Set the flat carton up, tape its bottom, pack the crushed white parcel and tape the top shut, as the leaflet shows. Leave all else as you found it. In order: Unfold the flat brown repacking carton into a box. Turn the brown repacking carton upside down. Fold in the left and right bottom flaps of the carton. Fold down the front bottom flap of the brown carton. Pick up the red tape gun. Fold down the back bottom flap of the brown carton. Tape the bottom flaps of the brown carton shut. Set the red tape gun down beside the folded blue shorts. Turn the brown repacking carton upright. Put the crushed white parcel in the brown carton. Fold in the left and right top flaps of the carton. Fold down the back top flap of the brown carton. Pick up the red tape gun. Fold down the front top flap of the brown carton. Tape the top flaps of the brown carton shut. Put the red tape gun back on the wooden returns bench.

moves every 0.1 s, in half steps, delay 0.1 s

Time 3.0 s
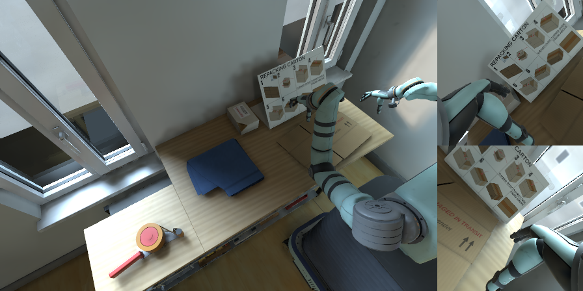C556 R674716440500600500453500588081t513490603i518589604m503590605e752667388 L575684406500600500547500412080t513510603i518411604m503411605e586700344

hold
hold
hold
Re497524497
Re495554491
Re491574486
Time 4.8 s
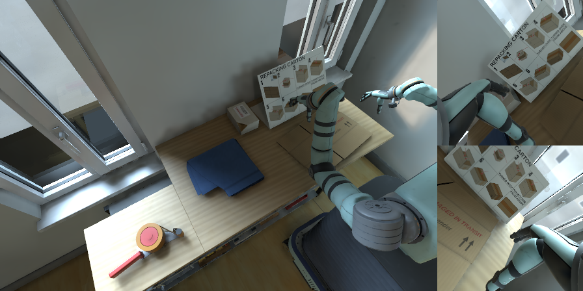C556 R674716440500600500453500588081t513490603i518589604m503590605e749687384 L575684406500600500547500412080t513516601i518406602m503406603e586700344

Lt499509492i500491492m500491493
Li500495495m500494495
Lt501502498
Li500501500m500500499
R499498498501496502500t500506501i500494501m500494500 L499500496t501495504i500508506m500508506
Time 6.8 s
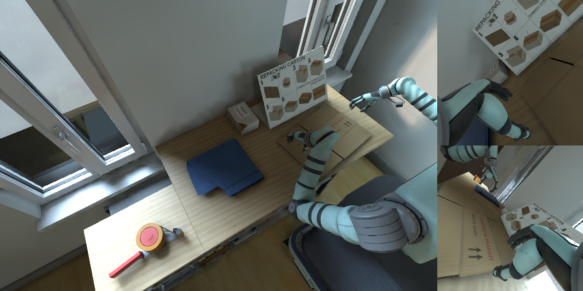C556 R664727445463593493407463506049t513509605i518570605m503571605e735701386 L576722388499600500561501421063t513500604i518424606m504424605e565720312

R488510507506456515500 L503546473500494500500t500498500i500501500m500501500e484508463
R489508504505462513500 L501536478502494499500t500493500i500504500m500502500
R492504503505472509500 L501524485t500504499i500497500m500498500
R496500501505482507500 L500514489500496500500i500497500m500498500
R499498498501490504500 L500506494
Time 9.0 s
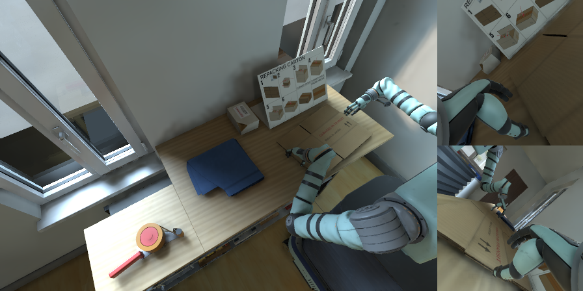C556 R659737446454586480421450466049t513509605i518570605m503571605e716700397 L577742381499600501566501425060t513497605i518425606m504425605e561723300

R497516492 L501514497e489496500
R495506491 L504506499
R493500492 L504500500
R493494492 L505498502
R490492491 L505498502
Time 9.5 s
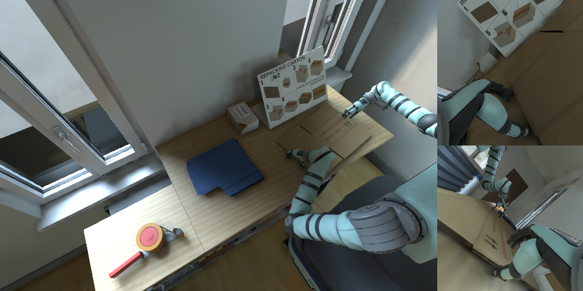C556 R658741444454587480420450466049t513509605i518570605m503571605e715702396 L578745381499600501566501425060t512497605i518425606m504425605e560723299

R490486491 L505498502
R490480491 L505498502
R493476492
R492472490 L504498500
R490472491t501504500 L505498502t502499500
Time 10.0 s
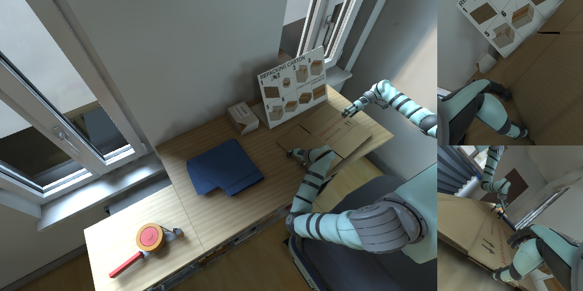C556 R656737443454587480420450466054t512504605i518570605m503571605e717702394 L579745382499600501566501425060t511497605i517425606m504425605e561723301

R490476489t501506500 L507498502t503499500
R488480490t502509500 L507498502t504499500i502500500
R485484488t503512500 L508496504t506500500
R485490488t504514500 L508496505
R485494488t505517500 L510498505t508500500i503500500
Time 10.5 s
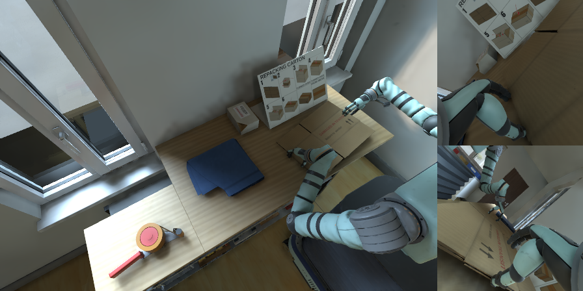C556 R654732441455587481420451466060t509498604i518570605m503571605e719702394 L580745383498600500567501425060t508497604i515424605m504425605e562723301

R485494488t506519500 L510498503501502497500t510500501i505500500
R487492488t507522499 Lt511500501i506501500
R488488490t508524499 L507496502t512500501i507501500
R488484492t508526498 L504496500t513500500
R488480492t509528497 L504498500t514500500i507501500
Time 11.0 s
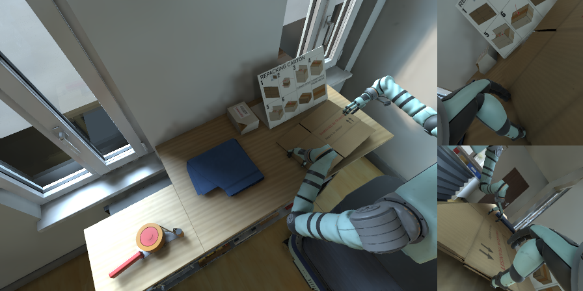C556 R654729441455588481420452465060t509498604i518570605m503571605e720701394 L580745383498600500567501425060t508497604i515424605m503424605e562723301

R488478490t509528497 L504498499t514500500
R485476488t509528496 L504496499t515500500i506502501
R484474487t509527496 L504496499i507502501
R479470484t509527496 L504498500504502494500t515501500
R475468479t510526495 L506498500507502489500t515501500i507502501
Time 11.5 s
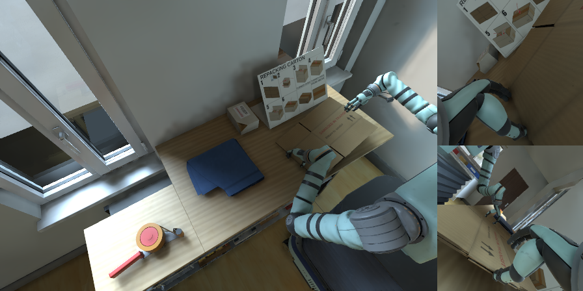C556 R654723441456588481420452465053t511505604i518570605m503571605e722699395 L578745382499600501566501425060t511496604i517424605m504424605e561723300

R469466475t510527495 L507496502512502485500
R464466473 L507496502515502482500t516501500e480492486
R464466473t507523496 L504496500514500480500i505502500
R464470471t505515498 L504496499515500477500
R463476469t504507500 L504498500517500477500t512500500i503502500
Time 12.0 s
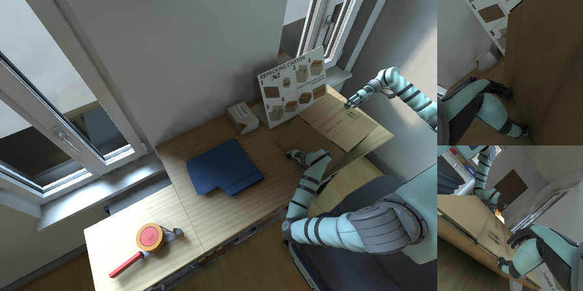C556 R647712436455587481420451465033t517525600i518570605m503571605e723698395 L578744382512599511566500425060t514497604i520425606m504424605e556722295

R461480470t503500502 L504498500517500477500
R461484470t502493504 L504498500517500477500t511499500
R460486468t501487505 L504498500519500476500t510499500i502501500e479492467
R458490468t500481505 L504498499518500474500
R458488468t498482503 L499500498516500475500t503499500i498499500
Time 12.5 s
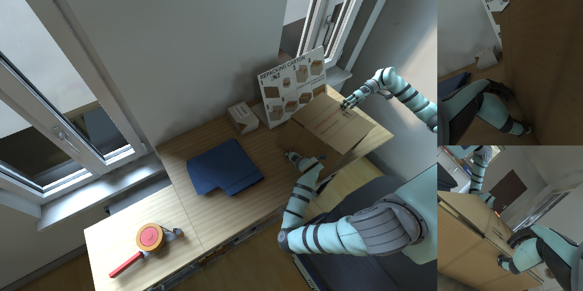C556 R637706428455587480420451466035t518523603i518570605m503571605e721698396 L578744382532591527566499425060t520498605i522426606m504424605e551720286

R460484466t498486501 L497500497517500477500i496498500
R459488464t498491500 L496500495517500477500t500499500i496498500m499499501
R459494464502500499500t498496499 L495500493517500477500t499499500
R457496465501500497500 L495500493516500479500t498499500
R457498465502500495500t499502500 L495500493516500479500t496499499
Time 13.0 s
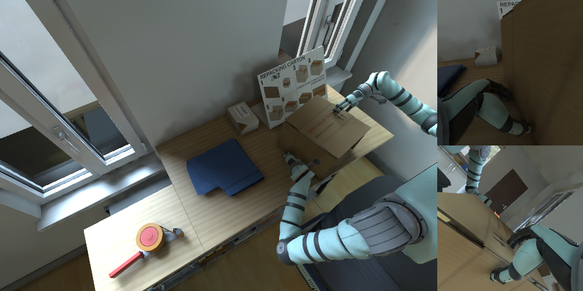C556 R625704419456588481420452465056t513502604i518570605m503571605e715701396 L578743381551576541565497424060t518497605i518424606m504424606e548718275

R458500467504500492500t499504500 L493502494516500479500t496499499
R460504468505500490500i500498501 L493502494515498482500t497500500m499500500
R461506470506500487500t500511500i500495500m500497499 L493500494511498483500t497501500
R466508472508500482500m500496500 L495500493510500486500
R469510475508500482500 L493500494508500488500i500501499
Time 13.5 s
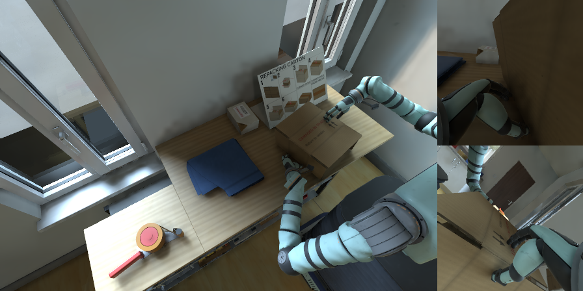C556 R615706412464592485415461463053t512505604i518569605m503571605e710700398 L577743380562562549565495424060t513497604i517424606m504424606e548718269

R473512480508500482500t501507500i500495500m500496500e469492509 L491498493505500492500
R477512483507500485500t501506500i500494500m500495500 L488496490502500495500
R480514486504500488500t501505500m500494500 L482496485501500497500i500499500
R484514487503500490500 L479494482
R486514486504502494500t500501500i499500500m500499500 L473490478
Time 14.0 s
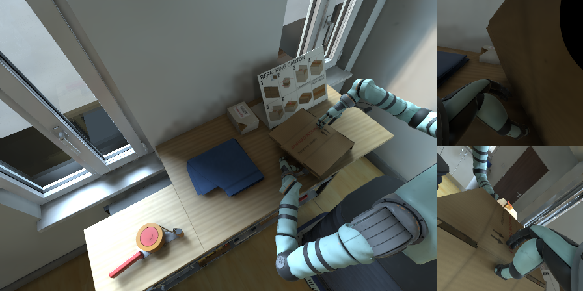C556 R608709406478597490411475461043t513513604i518567605m504570605e702697401 L573743377565556551564495424060t513497604i518424605m503424606e546715265

R484516487504500494500t500499500i500502500 L469488475
R484516487t500497500m500501500 L469488473
R484516487501500497500t500495500i500504500m500501500 L471488474
R487514488501502497500i500503500 L477490479
R490508489501502497500m499501500 L484490485m501500499
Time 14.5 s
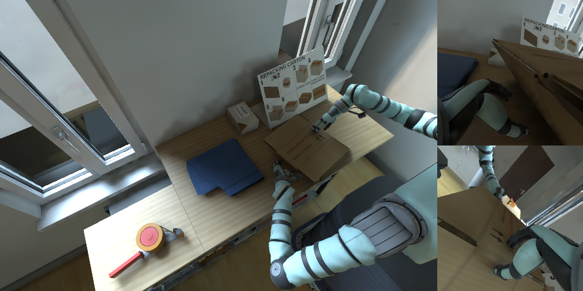C556 R603713403481598492410480461047t513510604i518569605m504570605e698698401 L565740371565556551564495424060t513497604i518424605m503424606e539707259

R493504492501500497500 L490492491
R496502495 L493496494m501500500
hold
R502498499m500501500
hold
L502496499
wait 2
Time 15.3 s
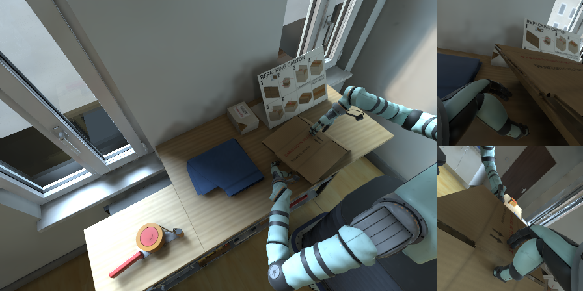C556 R602714402483598492410481461050t513509604i518571605m503571605e696699400 L562740369565556551564495424060t513497604i518424605m504424605e537703257

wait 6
Rm501500501
hold
hold
hold
Rm500499500
hold
Rm500499499
hold
hold
hold
R504498499m499499500
R504498500 L504496500
hold
hold
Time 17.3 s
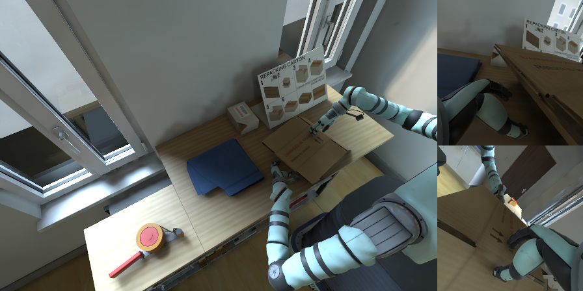C556 R602714402483598492410481461050t513509604i518571605m503571605e696699400 L562739369565556551564495423060t513497604i518424605m504424605e537703257

hold
R505496502t500494500i500505500m500505500 Lt500505500i500496500m500495500
R510492505499500503500t500489500i500510500m500512500
R515488507498500505500m500513500
R519482510498500507500t500494500m501511500 L504494499
R525478516498500507500 L504490500499500503500
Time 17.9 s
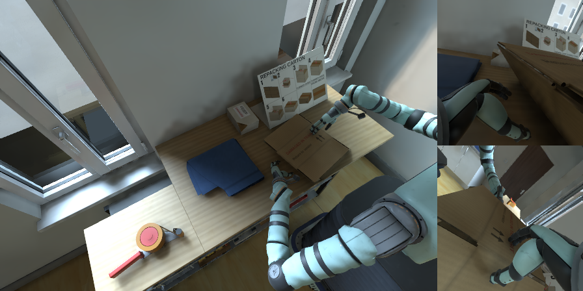C556 R604713403480598492410479461069t513499604i518580606m503582605e698699400 L562739370565556551564495423069t513502604i518420605m504420605e537703257

R532476522496500506500m500499500 L507484502498500505500
R537474525498500505500m500496500 L510478505495500508500
R540474528498500505500 L511472507493500509500
R543474531496500506500 L514468508493500509500e489496521
R547474534496500508500m500499500 L516466509493500509500
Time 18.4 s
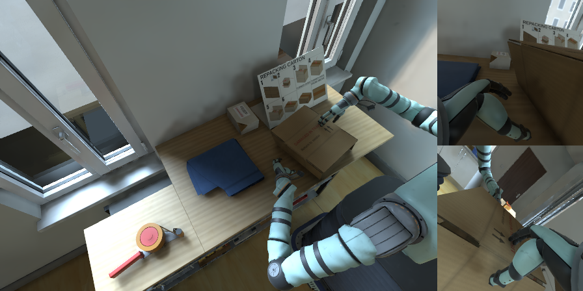C556 R613706410475596489412472462071t513498604i518581605m504582605e706696401 L564735371562562548565495424069t513502604i518420605m504419605e537704259

R552474536497500510500m500499500 L517464511493500509500
R554476537496500508500e530496495 L517466513493500509500
R552480536496500508500 L516472509495500508500
R547484534496498508500 L511478507496500506500
R540488528 L508486504
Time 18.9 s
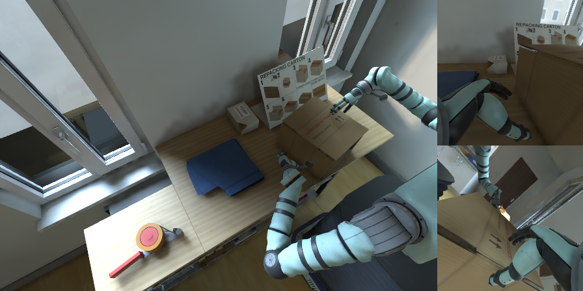C556 R627701420467593486414464463070t513498604i518581605m504581605e715694400 L568727374556570544565496424069t513502604i518420605m504419605e535704266

R531490521 L504492500
R520492514
R512496508
R507496502
hold
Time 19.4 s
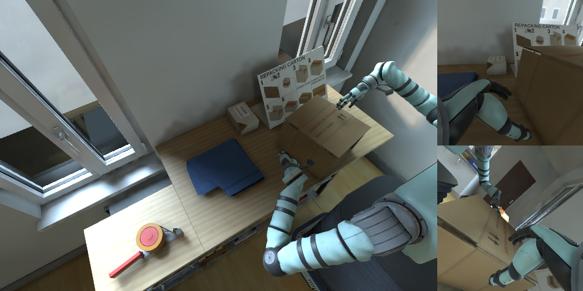C556 R633699425466593485415463463070t513498604i518581605m504581605e719692400 L569726374556571544565496424069t513502604i518420605m504419605e534704267

hold
hold
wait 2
R499498498 L499498498
hold
hold
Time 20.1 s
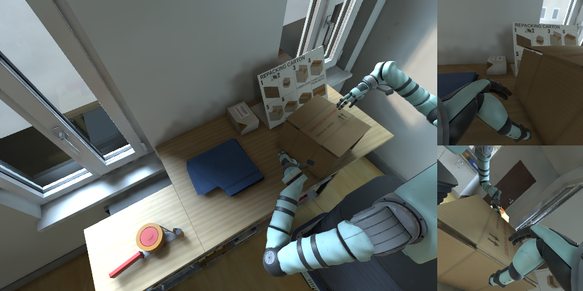C556 R633699425466593485415463463070t513498604i518581605m504581605e719692400 L569726374556571544565496424069t513502604i518420605m504419605e534704267

hold
R507500502496504501500 L501496497503500501500
R518504508491508503500 L502496499505500502500
R529510515483514506500 L504496500510502503500
R537514520477520508500 L507498502514502503500
R543522525471524509500 L509498501518502502500
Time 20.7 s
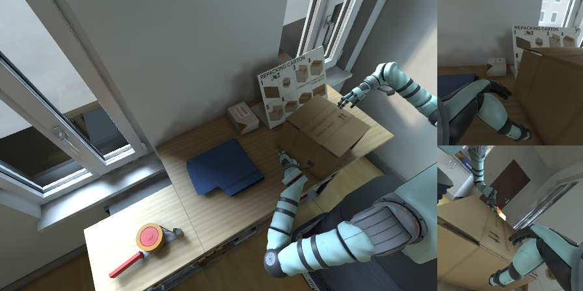C556 R636701427462591481414458471070t513498604i518581605m504581605e722694398 L569726374555570546565499424069t513502604i518420605m504419605e535705266

R546530526466528511500 L510498503520502503500
R540536522466530511500 L512498504521500505500
R530540519466530511500 L512498504521500505500
R519542512464530511500 L512500504520502503500
R510542505464532513500 L513500506520502503500
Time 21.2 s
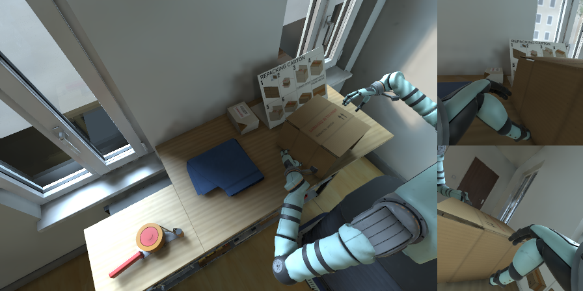C556 R646709433447578466416446509070t513498604i518581605m504581605e729701390 L571726376553562558563516424069t513502604i518420605m504419605e543711262

R500542500466532511500 L511498507520502503500
R492540495466530511500 L512498504520502503500
R480538486466530512500 L511498502521502505500
R472532483466530512500 L510500503520500503500
R469526479469526509500 L508500504518500504500
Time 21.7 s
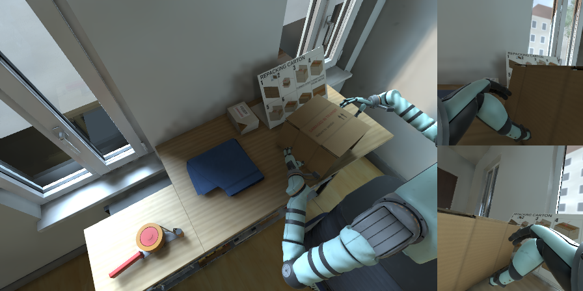C556 R645721433428558461431448550070t513498604i518581605m504581605e730711378 L575726378552552567561532427069t513502604i518420605m504419605e551717260

R469520479473522508500 L505500502516502503500
R475512484481516507500 L503498501511502502500
R483506489489510504500 L502498499507500502500
R491500493
R499498496
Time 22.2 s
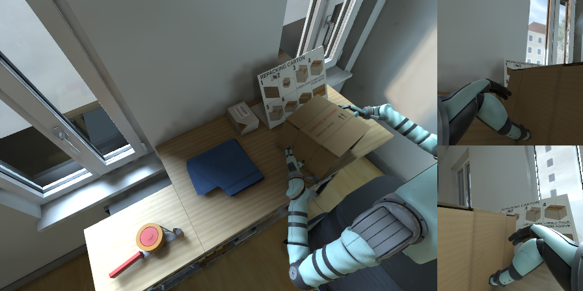C556 R637726429418544464446457572070t513498604i518581605m504581605e728718370 L576726379552544573559543432069t513502604i518420605m504419605e557721259

hold
hold
R496498495 L504496500
R492498490 L508496504
R489496487 L514498508
R486496484 L517498511
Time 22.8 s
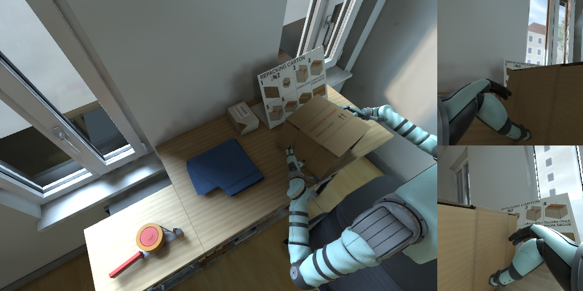C556 R636726428418544464446457572070t513498604i518581605m504581605e727718369 L577726380552544573559543432069t513502604i518420605m504419605e558721259

R484498485 L517496511
R484496485 L514496510
R487492488 L511494507499500498500
R490488489497500499500 L506490504
R487478488492502495500 L499478503493500494500
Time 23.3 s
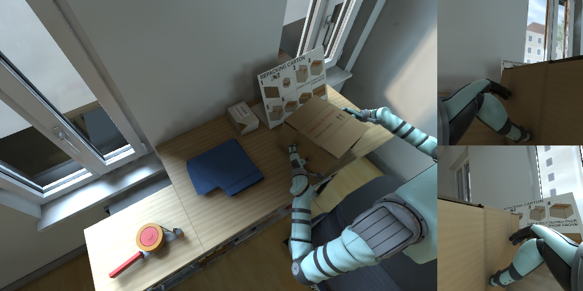C556 R632726425417544464446457572071t511498604i516582605m504581605e727719369 L580725382552544573560542432071t511503604i517420605m504419605e560723262

R482468485488502490500t503500500i502497500 L491466499488502490500t503498501i502499501
R476460481482500485500t504500500 L482460496481504484500t505498501
R470454477476502481500t505500501i503497501 L476456494477504479500t506499501e418448520
R468454476473502478500t506501501i503496501 L474454493473504478500t507499501i503500500e412434522
R467458474470502477500t507501501 L472456493470506477500t508500501
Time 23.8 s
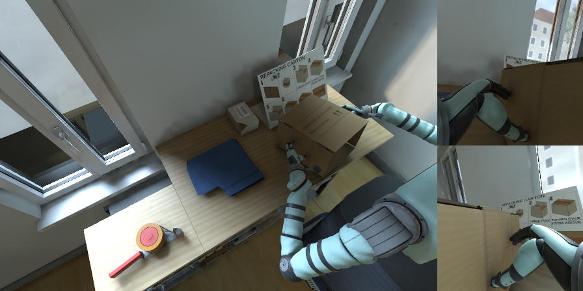C556 R628717423422547460444474579072t509497604i516582604m504581605e734708378 L576718381558548566562525426070t509502604i516419606m504419605e547715265

R467462474470504477500i504496501 L472460493470506477500t509499501i504500500
R467464474468504478500t508501500i504495501 L472464493470506477500i504501500
R465468475468504478500t509502500 L472468493470506477500t505498501i502502501m500501500
R465472475470504477500i504495501 L472472493469504475500t503493501i501505501m500503500
R465476475470502477500t509502501i504495502 L473476495470504477500t503488501i501508501m500504500
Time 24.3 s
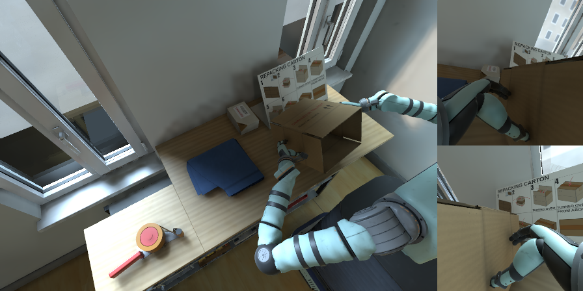C556 R621708418430550449446510584072t510497604i517582605m504581605e733692394 L566709378572551548560490421070t510502605i517419605m504419605e526691268

R465480475469502479500t509503501 L472478493468504478500t504486501i502510501m500504500
R467484474467504480500i503494502 L472482493468504478500i502510501
R466486472466504478500i502494501 L474486493469504479500t506492501i502508501m500501500
R466490472468504478500i502493501 L474490493469506479500t506497501i502505501m500499500
R464496473469504479500 L475494494468506478500t506501500i503502500m500498500
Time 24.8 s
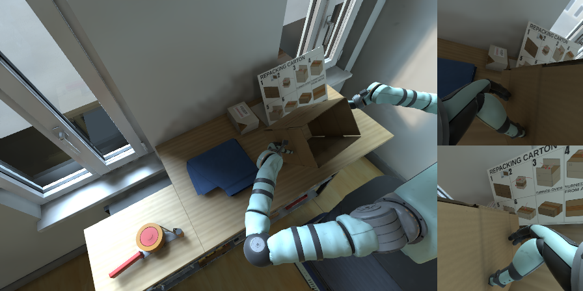C556 R613704412438546437455545577071t513497604i519582606m504581605e723684403 L557705376583547531552455428059t506495605i515422605m504424605e518671272

R465500475467504480500i501493501 L475500494468504478500t506502500i503501500m500497500
R467504474467502480500i501493500 L476502494469504479500t506503500i503500500
R466508472467502480500t506504501 L476506492470504481500t506503500
R466512472467504480500t505504501 L476512492470504481500t506504500i502499500m500499500
R469518473468504482500e446508505 L478518493470504481500
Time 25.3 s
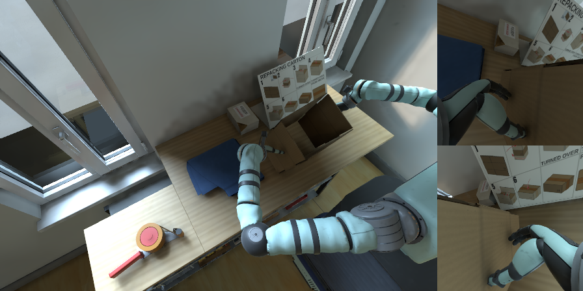C556 R605705407443537427469573561072t514496604i518581605m504581605e711679409 L547705373592536514537426444062t507496605i515422605m504421605e517668278

R470520477471504485500t504505501i501494501e449514502 L481522494472504483500i502498500
R475520479476502487500 L488520496478504487500m500499500
R483518483484502491500t503505501 L495516498484502491500t506503500
R491512488492502495500 L499510498490500495500
R499506492495500498500t503505501 L503506497
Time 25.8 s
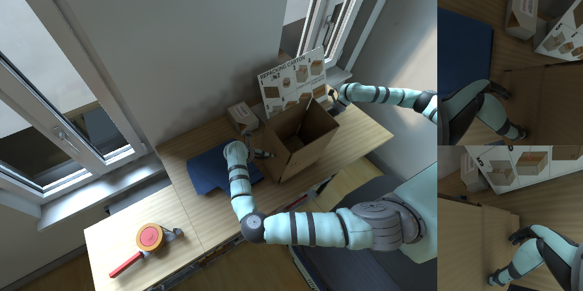C556 R599711403445526421482589542071t514497605i518581605m504581605e701681409 L540711371597525504524411462064t507498604i516422605m504420605e518670286

R508502497 L498502494t506503501
R514498503t501504500i500496501 L493500492500500500500
R518496508t498500499i499501500 L486498490t503502500i501499500
R518498508t497497499i499505499 L486496490
R515498507t497496499i499505499 L491496493
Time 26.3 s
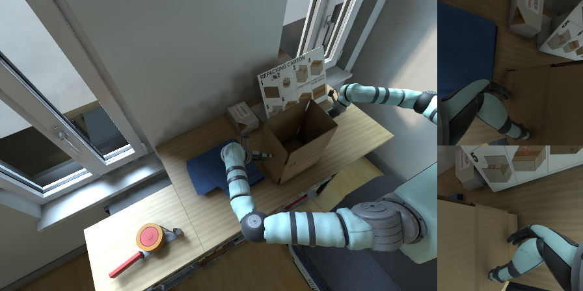C556 R602712404445525420483590540063t516502605i519575606m504581605e702681409 L538713369597524503523410464069t513502605i517420605m504420605e518671286

R510496505t498497500 L493496494
hold
Ri500501500
hold
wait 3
R504498499 L504496499
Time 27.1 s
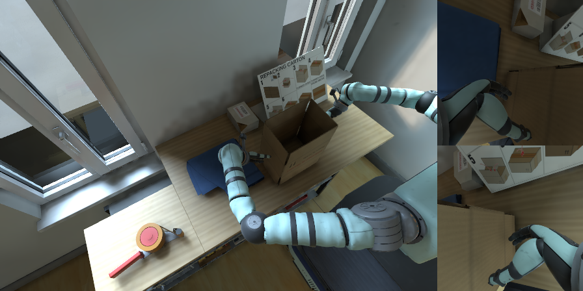C556 R603712405445525420483590540070t513498605i518581605m504581605e704681409 L536713368597524503523410464070t513502604i518420605m504420605e517670286

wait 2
R504496499 L504494499
R504486499e500486500 L504486499e502494506
R504470499503500501500e497462499 L502470499e506480504
R502456499e496444495 L501456497e508464505
R503446497e495438493 L503446497e508456505
R503444497e496438495 L505444496e507454506
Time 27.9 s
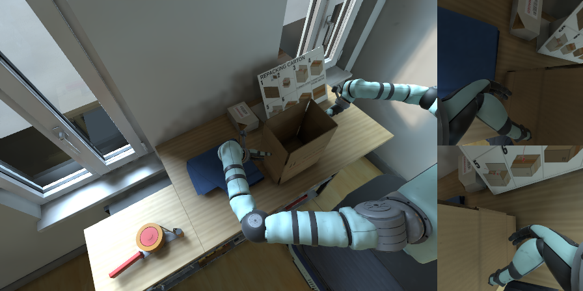C556 R604707405445526421483590541070t513498605i518581605m504581605e704674409 L536707368597524503523410464070t513502604i518420605m504420605e518665285

R502454499e493448494 L504452499e507460506
R501458502e493454494 L503458501e507464508
R502462499e495458493 L501462502e507466506
R502464499e495462493 L502466499e507468506
R504464499e495462493 L504464499e507468506
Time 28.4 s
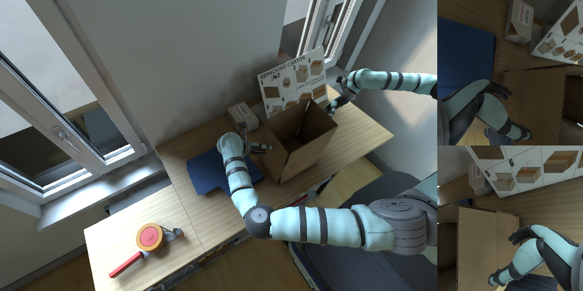C556 R604694405445526421483590541070t513498605i518581605m504581605e704659407 L536694368597524503523410464070t513502604i518420605m504420605e520654286

R503464497e493460494 L503462497e507466506
R501472497e493464492 L501470497e507470508
R502484499498500501500e491476493 L502486499e508482510
hold
R502500499
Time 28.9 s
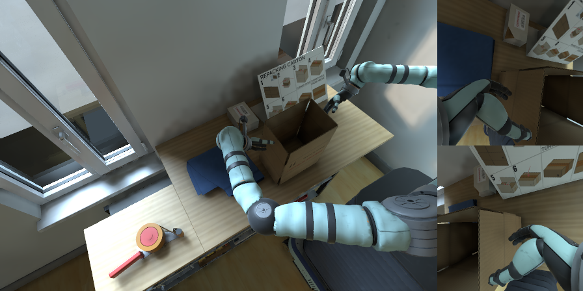C556 R604687405445525420483590540070t513498605i518581605m504581605e703649405 L536687368597524503523410464070t513502604i518420605m504420605e522646287

hold
hold
R504492499504496500500t499499500i500501500m500502500 L504488499503504503500i500499500m500499500
R504492499510490503500t500493499i500504500m500507500 L504482500508510505500t500506500i500494500m500493500
R503492501515482507500t500492499i500506500m500509500 L505472502514518508500t500508499m500491500
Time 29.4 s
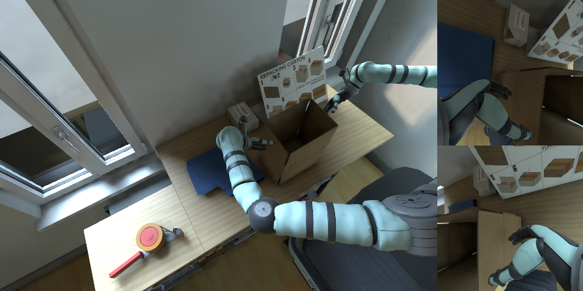C556 R604687405446526420482590541071t513498605i518581605m504581605e703649405 L536687368597525502524410463070t513502604i518420605m504420605e522645287

R503490501519476510500i500506499 L506464504517524513500i500493499
R503486503524470513500t500497499i500504499 L508456505523530517500
R505484502528464513500 L509452507526534518500
R505484502531462514500 L509454507526536518500m500499500
R507484502531464514500 L511456507528536517500
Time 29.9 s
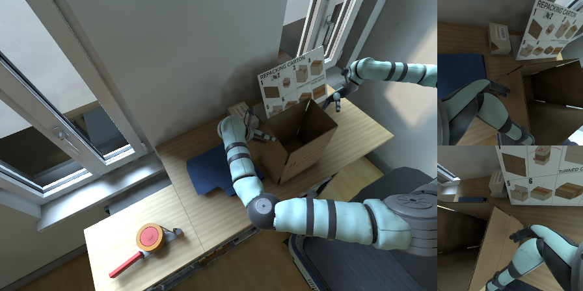C556 R605685406464538415463578551081t513490603i518587605m503590605e700649405 L537678369591538485523422441080t513510603i518411604m504411605e521642289

R507482502531464514500 L511458507528536517500
R507480502531462514500 L512460508528536519500
R507480502529462515500 L512464508528536519500
R510480503529462515500 L514468508528536517500
R510480503531462514500 L514472508526536518500
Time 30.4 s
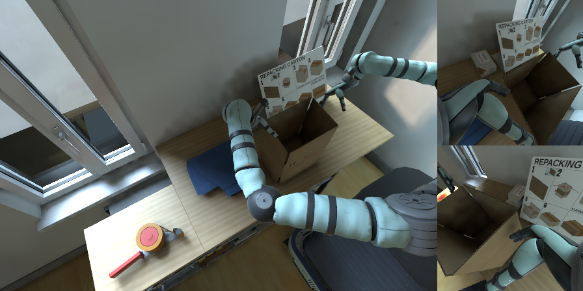C556 R607682407487559420435555552081t513489603i518587605m503590605e699648406 L539669371574559469510444418080t513510603i518411604m504410605e522640293

R509480501531464514500 L514476508527536520500
R509480501529464515500 L513478506528536519500
R511480500529462515500 L513482506528536517500
R511480500531462514500 L513488506528536517500
R511480500530464512500 L513492506528534517500
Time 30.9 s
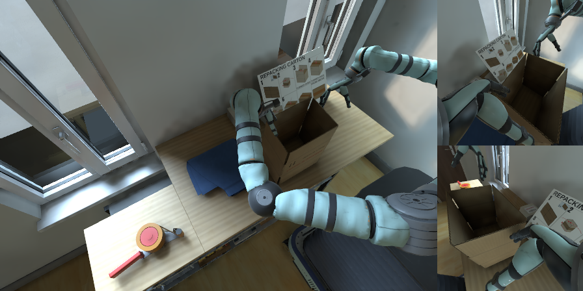C556 R609678408503579439412531537081t513489603i518587605m503590605e699647406 L541664373550579465486468406080t513510603i518411604m504410605e523640296

R511482500528464513500 L514496503526536518500
R508484499529462515500 L514500503527536520500
R508484499531462514500 L512504504528536519500
R510484498531464514500 L511510502528536517500
R510486498528464513500 L511516502526536518500e512540504
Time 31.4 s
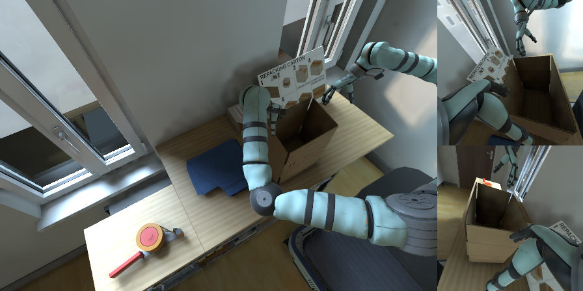C556 R611674410508594467401512509081t513489603i518588605m503590605e700647406 L543665376524594476458487410080t513510603i518411604m504410605e524645297

R509488497528464513500 L509520501526534518500e512540504
R508496497526466514500 L509526501525532516500
R506506498523470511500 L509534501523528515500
R502522495517478506500 L511544500515520512500
R498536494510486505500 L511550502509514507500
